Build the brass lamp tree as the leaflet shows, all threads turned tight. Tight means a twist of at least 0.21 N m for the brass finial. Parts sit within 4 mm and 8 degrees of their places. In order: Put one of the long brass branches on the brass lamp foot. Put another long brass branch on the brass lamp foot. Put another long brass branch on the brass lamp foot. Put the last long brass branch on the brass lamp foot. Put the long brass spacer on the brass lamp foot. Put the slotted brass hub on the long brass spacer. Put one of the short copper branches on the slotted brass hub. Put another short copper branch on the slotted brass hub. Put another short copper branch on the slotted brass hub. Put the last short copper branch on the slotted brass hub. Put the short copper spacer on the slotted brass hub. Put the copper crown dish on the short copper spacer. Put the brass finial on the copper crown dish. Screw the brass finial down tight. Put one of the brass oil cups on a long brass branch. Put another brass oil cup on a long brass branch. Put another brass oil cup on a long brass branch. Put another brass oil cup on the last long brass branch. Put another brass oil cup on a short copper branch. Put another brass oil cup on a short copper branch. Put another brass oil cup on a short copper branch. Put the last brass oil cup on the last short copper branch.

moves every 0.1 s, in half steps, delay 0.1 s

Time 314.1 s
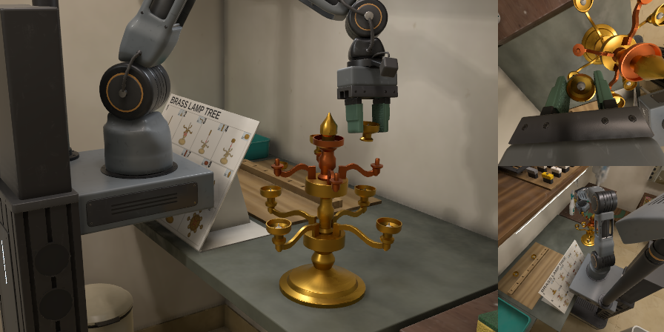C516 R554563517503597475405495468041e479480547

hold
hold
hold
R504502484500502500500
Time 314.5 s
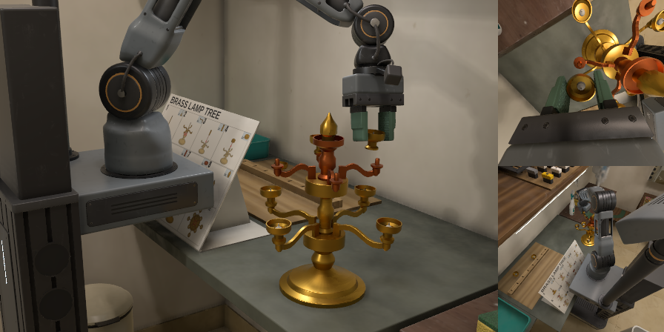C516 R555565515503597475405495470040e480480547

R509504471
R509508469
R507512479
R503516490498500500500
